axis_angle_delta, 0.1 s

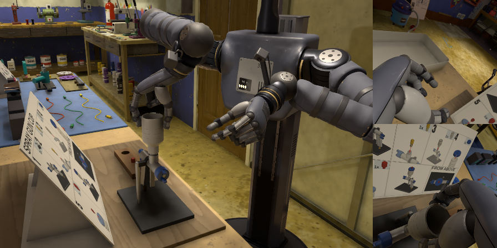R 578 -23 1033, -1 0 -100, 33 -95 0, 52, tips 14 11 124, 24 77 125, 6 78 126, -10 43 56, -22 42 51. L 551 142 1043, 64 -64 -43, -71 -71 0, 23, tips 16 -20 125, 15 -74 126, 6 -43 74, -10 -40 66, -22 -39 59. Base. Camera 1115 513 1311, -73 -59 -35, -63 78 1

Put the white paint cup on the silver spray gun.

right position: 0.0 0.1 0.0; rotation: 0.00 0.00 1.00 18.0; gripper: 6.0; thumb: 0.0 -0.1 0.0; index: 0.0 0.7 0.0; middle: 0.0 0.7 0.0; ring: 0.0 -0.1 0.3; little: 0.1 -0.3 0.3
left position: 0.0 0.0 0.0; gripper: 2.3; index: 0.0 0.0 0.0; middle: 0.0 0.0 -0.1; ring: 0.0 0.0 -0.1; little: 0.0 0.0 0.0
base: 0.0 0.0 0.0
